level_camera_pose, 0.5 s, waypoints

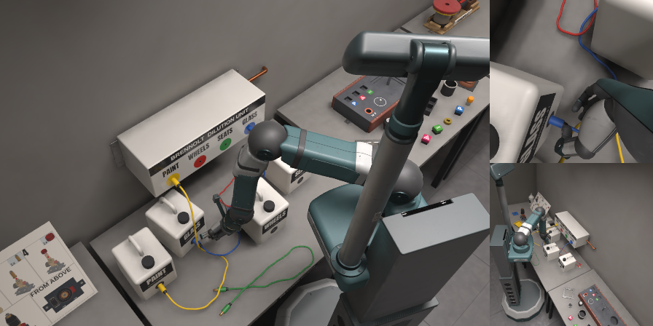R -134 1395 749, -81 54 -23, 41 80 44, 17, tips 17 24 106, 17 70 108, 6 43 74. Base. Camera 1469, 0 79 61, 100 0 0
R467849437419554477541580544017t500500500i500500500m500500500 B500500500

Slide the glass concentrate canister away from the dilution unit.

R474840438422555469530576557035t498488505i498511504
